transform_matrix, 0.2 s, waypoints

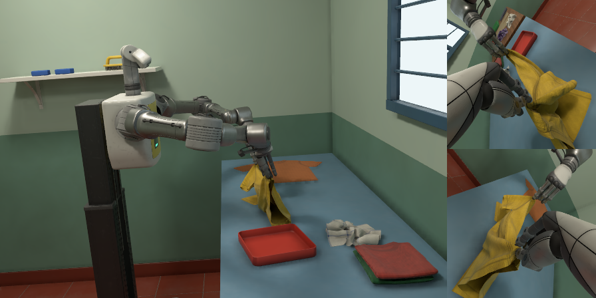R 572 -121 983, 31 5 -95, -7 100 3, 0, tips 20 54 130, 27 64 137, 7 58 134, -11 53 131. L 552 162 981, 31 -5 -95, -1 100 -6, 0, tips 21 -60 129, 29 -62 138, 6 -45 130, -11 -52 131. Base. Camera 407 -1787 1482, 0 98 -22, 100 -1 -7
right matrix: -0.948 -0.072 0.309 0.572 -0.060 0.997 0.049 -0.121 -0.311 0.028 -0.950 0.983; gripper: 0.000; thumb: 0.020 0.054 0.130; index: 0.027 0.064 0.137; middle: 0.007 0.058 0.134; ring: -0.011 0.053 0.131
left matrix: -0.950 -0.013 0.312 0.552 -0.030 0.998 -0.051 0.162 -0.311 -0.057 -0.949 0.981; gripper: 0.000; thumb: 0.021 -0.060 0.129; index: 0.029 -0.062 0.138; middle: 0.006 -0.045 0.130; ring: -0.011 -0.052 0.131
base: 0.000 0.000 0.000

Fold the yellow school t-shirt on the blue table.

right matrix: -0.948 -0.073 0.311 0.574 -0.061 0.997 0.049 -0.121 -0.313 0.027 -0.949 0.982; thumb: 0.023 0.082 0.111; index: 0.020 0.034 0.122; middle: 0.006 0.047 0.129
left matrix: -0.949 -0.012 0.315 0.554 -0.029 0.998 -0.051 0.162 -0.313 -0.058 -0.948 0.980; thumb: 0.024 -0.087 0.110; index: 0.018 -0.030 0.122; middle: 0.005 -0.044 0.129
base: 0.002 0.000 0.000
